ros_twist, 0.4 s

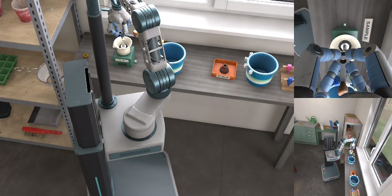R 55 509 209, -1 0 -100, 91 42 0, 20, tips 0 -19 155, 19 0 156, 0 20 156, -20 0 156. Base. Camera -66 -921 1494, 11 61 -79, 98 -19 -1

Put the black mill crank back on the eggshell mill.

twist: {linear: {x: 0.021, y: 0.005, z: -0.022}, angular: {x: 0.00, y: 0.00, z: 0.00}}
gripper: {position: 0.005}
thumb: {thumb_x: 0.000, thumb_y: 0.000, thumb_z: 0.000}
index: {index_x: 0.000, index_y: 0.000, index_z: 0.000}
middle: {middle_x: 0.000, middle_y: 0.000, middle_z: 0.000}
ring: {ring_x: 0.000, ring_y: 0.000, ring_z: 0.000}
cmd_vel: {linear: {x: 0.000, y: 0.000}, angular: {z: 0.000}}
